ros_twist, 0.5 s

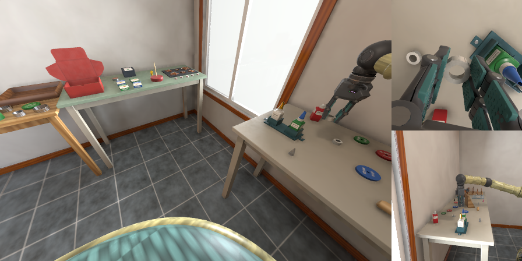R 880 20 1008, 0 0 -100, -13 99 0, 30. Base. Camera 108 63 1329, 52 57 -64, 74 -68 0

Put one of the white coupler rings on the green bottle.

twist: {linear: {x: -0.021, y: 0.106, z: 0.044}, angular: {x: -0.01, y: -0.01, z: 0.70}}
gripper: {position: 0.022}
cmd_vel: {linear: {x: 0.000, y: 0.000}, angular: {z: 0.000}}
